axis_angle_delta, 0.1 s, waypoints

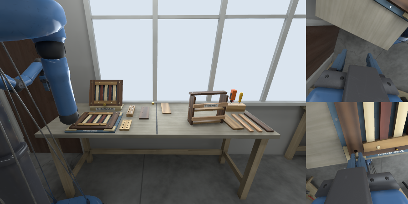R 406 -110 83, 0 -1 -100, -23 -97 1, 10. L 671 114 291, 6 -1 -100, -100 -1 -6, 63. Base. Camera -696 -516 648, 90 -21 -38, -23 -97 0

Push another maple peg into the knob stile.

right position: 0.1 0.4 -0.9; rotation: 0.88 -0.02 0.47 0.2; gripper: 0.0
left position: 0.0 -0.1 0.0; rotation: 0.98 -0.17 -0.04 0.6
base: 0.0 0.0 0.0
